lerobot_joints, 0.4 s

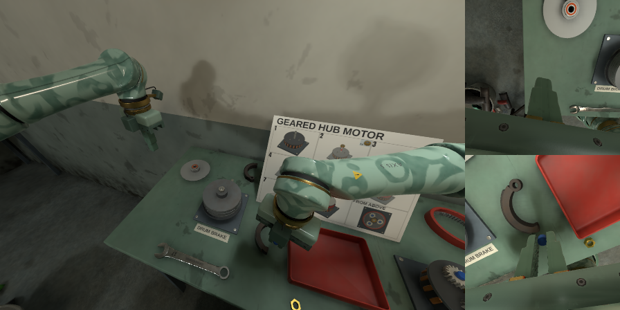R joints 104 26 -98 128 -121 98 -84, 347 -65 88, 0 1 -100, -42 -91 -1, 13. L joints 111 55 -91 94 139 -122 62, 517 326 194, 0 1 -100, -34 -94 -1, 0. Torso joints 279. Base. Camera 175 15 484, 76 13 -64, 17 -99 0
{"right_j1.pos": 104.1, "right_j2.pos": 26.0, "right_j3.pos": -98.5, "right_j4.pos": 127.6, "right_j5.pos": -121.3, "right_j6.pos": 98.5, "right_j7.pos": -84.1, "right_grip.pos": 12, "left_j1.pos": 111.5, "left_j2.pos": 55.4, "left_j3.pos": -90.8, "left_j4.pos": 94.3, "left_j5.pos": 139.4, "left_j6.pos": -122.4, "left_j7.pos": 62.0, "left_grip.pos": 0, "t1.pos": 279.0, "forward.pos": 0.0, "left.pos": 0.0, "turn_left.pos": 0.0}

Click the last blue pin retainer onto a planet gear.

{"right_j1.pos": 108.7, "right_j2.pos": 46.1, "right_j3.pos": -100.0, "right_j4.pos": 135.4, "right_j5.pos": -119.0, "right_j6.pos": 100.3, "right_j7.pos": -88.5, "right_grip.pos": 0, "left_j1.pos": 111.5, "left_j2.pos": 55.4, "left_j3.pos": -90.8, "left_j4.pos": 94.3, "left_j5.pos": 139.3, "left_j6.pos": -122.4, "left_j7.pos": 62.1, "left_grip.pos": 0, "t1.pos": 279.0, "forward.pos": -0.1, "left.pos": -0.1, "turn_left.pos": 0.0}
